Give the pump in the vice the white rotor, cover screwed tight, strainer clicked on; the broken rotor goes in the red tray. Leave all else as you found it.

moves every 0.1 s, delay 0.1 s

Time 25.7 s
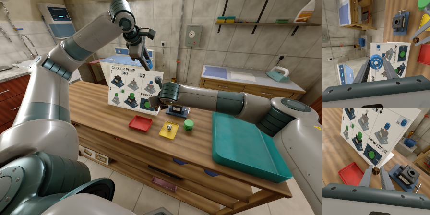C539 R486602376471571563591500542028e587554304 L484549407521577560491562422045e397536352

R447515468500483500500
R458516474500486501500e483510504
R474520483e489513502
R486522490e492515501
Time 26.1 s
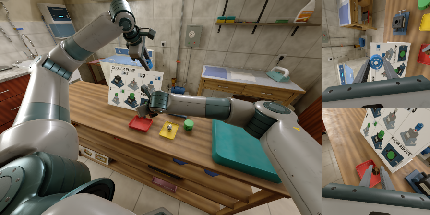C539 R473608368462571559584500555028e581558306 L484549407521577560491562422045e397536352

R495518495500498500500e496515500 L501499498
Re498508500
hold
R501500499500500500500
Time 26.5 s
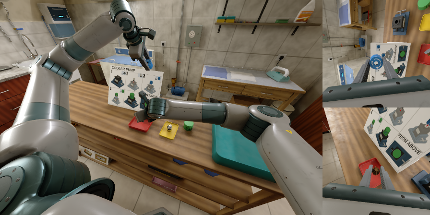C539 R472612368461571558583500556028e580561306 L484549407521577560491562422045e397536352

hold
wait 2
R501510499
R501520499
R501523499
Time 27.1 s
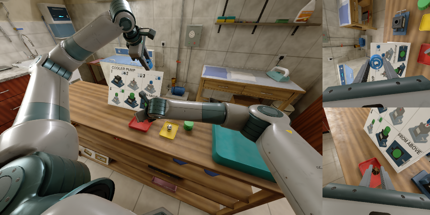C539 R472613368461572558583500556028e580563306 L484549407521577560491562422045e397536352

R500519499
R500512499
R500508498500500500518
R500504498
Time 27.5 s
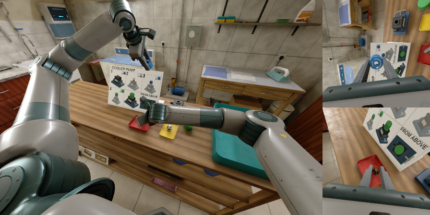C539 R472620368461572558583500556030e580567305 L484549407521577560491562422045e397536352

hold
hold
hold
hold
R501485498
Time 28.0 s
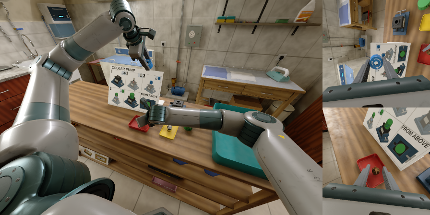C539 R472621368461572558583500556046e580568305 L484549407521577560491562422045e397536352

R502472498
R510466496500502500500
R520470492500505500500e515480498
R537480487500510500500e526487494
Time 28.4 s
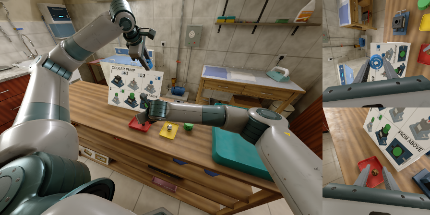C539 R475612367462572559584500554046e582562305 L484549407521577560491562422045e397536352

R549489482500513500500e533492491
R559496479500515500500
R563498478500516500500
R565499477500517500500
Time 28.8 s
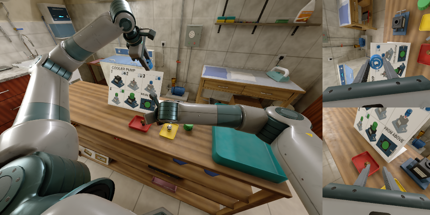C539 R492610361471571564591500541046e594561302 L484549407521577560491562422045e397536352

R564500477499517500500e538501483
R557500479499515499500
R546500482499512499500
R530500488500508499500
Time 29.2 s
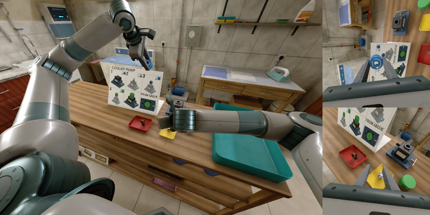C539 R512610354483572568597500524046e606561296 L484549407521577560491562422045e397536352

hold
hold
hold
hold
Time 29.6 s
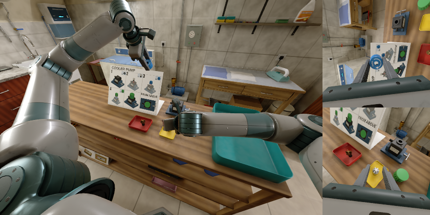C539 R514610354485572568598500521046e608562295 L484549407521577560491562422045e397536352

hold
R501506502
R500513505
R500520507
R499522507
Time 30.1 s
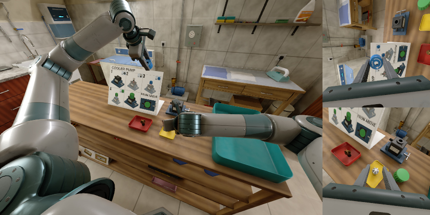C539 R514614355486572568598500521046e607564295 L484549407521577560491562422045e397536352

R499521507e499514499
R499518506e499512499
R500512504e498506500
Re499503500
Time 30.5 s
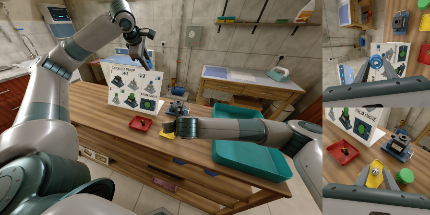C539 R514620358485572568598500521046e607568295 L484549407521577560491562422045e397536352

hold
R500499499500500500469
hold
hold
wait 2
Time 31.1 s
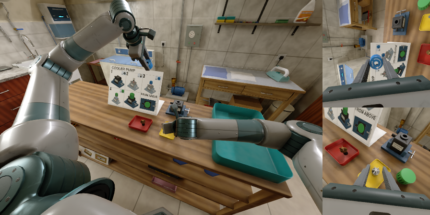C539 R514621358486572568598500521046e606568295 L484549407521577560491562422045e397536352

hold
hold
hold
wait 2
R501484499
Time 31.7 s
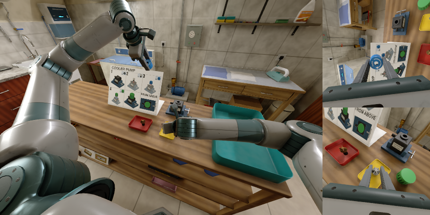C539 R514621358486572568598500521028e606568295 L484549407521577560491562422045e397536352

R501468500
R505456508500502500500
R509453519500503500500
R515457535500506500500e499470503
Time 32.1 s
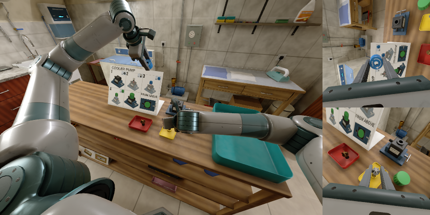C539 R515610360487572568598500520028e607561296 L484549407521577560491562422045e397536352

R520463548500508500500e495475504
R524468556501510501500e492479505
R526471560501511500500e488482506
R527473561501511500500e484485508
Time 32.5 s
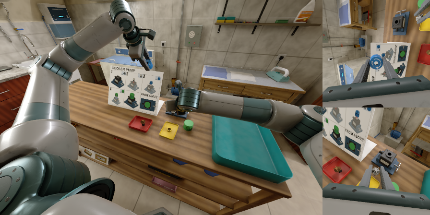C539 R523598380494572569600500508028e604553297 L484549407521577560491562422045e397536352

R526475561501511500500e482487508
R524482554501510500500e481491508
R521490544501508500500
R514500529501506500500
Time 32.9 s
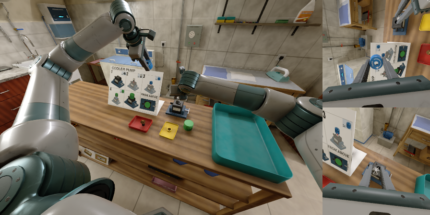C539 R530592396501573569600500499028e599549300 L484548407521577560491562422045e397536352

R508509516
R503511505
R502507501
R501502499501500500500
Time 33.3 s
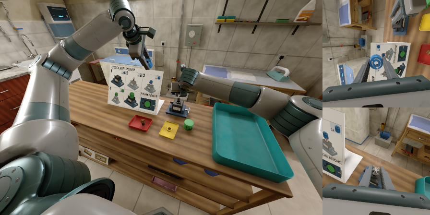C539 R532595400503572569600500496028e597550301 L484548407521577560491562422045e397535352

hold
hold
hold
R500500498
R500502499
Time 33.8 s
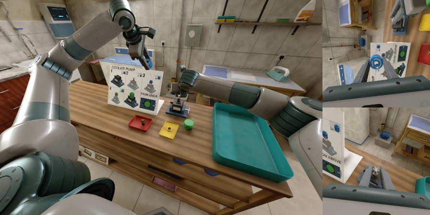C539 R532595400503572570600500496028e597550301 L484548407521577560491562422045e397535352

R500504499
R500505499
R500506498
R500506498
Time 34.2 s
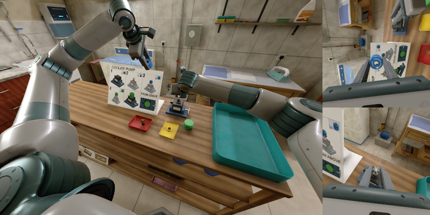C539 R532597400503572570600500496028e597552301 L484548407521577560491562422045e397535352

R500506498
R501506498
R501506499
R501506499
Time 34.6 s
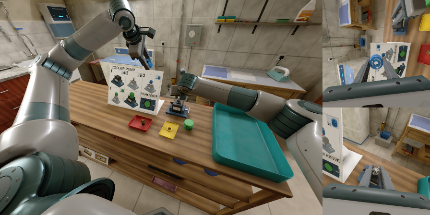C539 R532600400503572570600500496028e597553301 L484548407521577560491562422045e397535352

R500506499
R500506498
R500505498
R500505498
